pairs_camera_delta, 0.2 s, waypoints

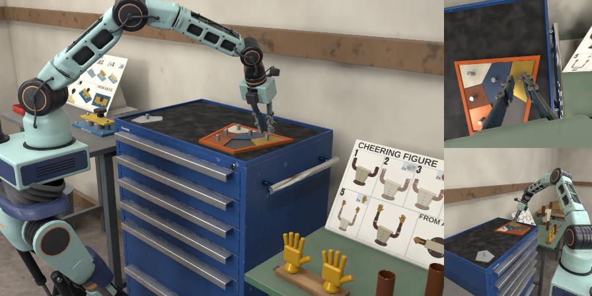R 142 -66 1558, 22 75 63, 84 19 -51, 22. Base. Camera 501, 0 -95 -33

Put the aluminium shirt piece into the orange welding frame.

position x=-18 y=-21 z=+5 rotation rx=+0.0 ry=-1.9 rz=-0.7 grip=+10 | base forward=+0 left=+0 turn_left=+0.0
